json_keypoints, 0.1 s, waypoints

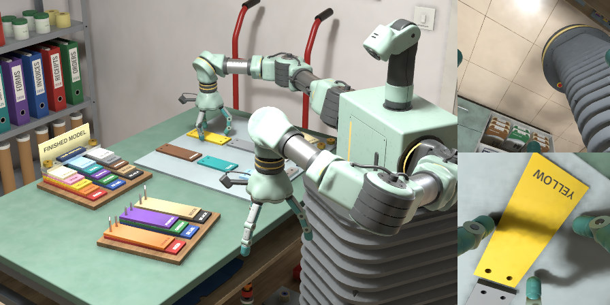R 208 -781 871, -5 -3 -100, -84 -54 5, 86, tips 0 -51 147, 44 25 147, -44 25 147. L 427 149 1050, 0 0 -100, 0 -100 0, 142, tips 0 82 147, 71 -41 147, -71 -41 147. Base. Camera 976 1303 1840, -33 -84 -43, -93 38 -1
{"right": {"points": [213.6, -777.6, 991.1, 252.7, -752.2, 868.4, 163.5, -809.5, 874.1], "thumb": [0.0, -51.3, 146.6], "index": [43.9, 25.5, 146.6], "middle": [-44.3, 25.5, 146.7]}, "left": {"points": [427.3, 148.5, 1169.8, 427.1, 67.7, 1049.7, 427.1, 229.8, 1049.9], "thumb": [0.0, 82.0, 146.6], "index": [71.1, -41.0, 146.5], "middle": [-71.1, -41.0, 146.5]}, "base": [0.0, 0.0, 0.000]}

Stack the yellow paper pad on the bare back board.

{"right": {"points": [213.4, -777.7, 984.5, 252.9, -752.3, 861.9, 163.6, -809.7, 867.3], "thumb": [0.0, -50.8, 146.6], "index": [44.2, 25.7, 146.6], "middle": [-44.1, 26.0, 146.7]}, "left": {"points": [426.7, 148.9, 1170.4, 426.6, 67.9, 1050.3, 426.5, 230.0, 1050.4]}, "base": [-0.5, -0.2, -0.001]}
